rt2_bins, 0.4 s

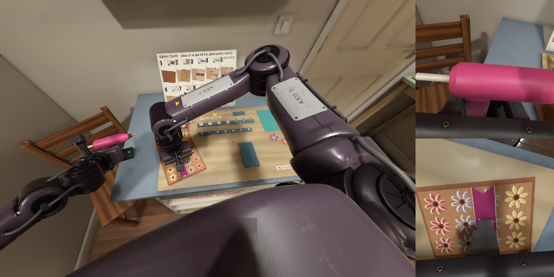R 406 -16 37, -1 0 -100, -5 100 0, 0. L 528 207 136, 84 -3 -55, -4 -100 0, 47. Base. Head -23 55. Camera 122 -26 600, 53 -22 -82, -38 -92 0

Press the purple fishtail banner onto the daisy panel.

0 128 129 119 128 128 128 252 128 128 128 128 128 128 148 128 128 128 128 128
